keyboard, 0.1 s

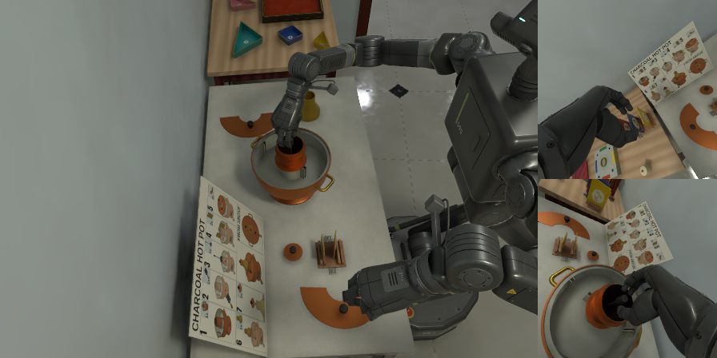R 5 964 813, -3 100 -3, -51 -4 -86, 29, tips 15 25 124, 24 68 125, 6 68 125, -10 40 62, -22 41 54. L 141 731 240, 0 100 1, 100 0 3, 36, tips 15 -21 124, 24 -72 126, 6 -73 125, -10 -40 65, -21 -39 59. Base. Camera 1932, -5 82 57, 100 6 0

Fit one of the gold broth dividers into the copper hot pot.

R> d1 r6 s1 x1 thumb 0 2 0 ring 0 -1 1 little 0 1 1 L> x1
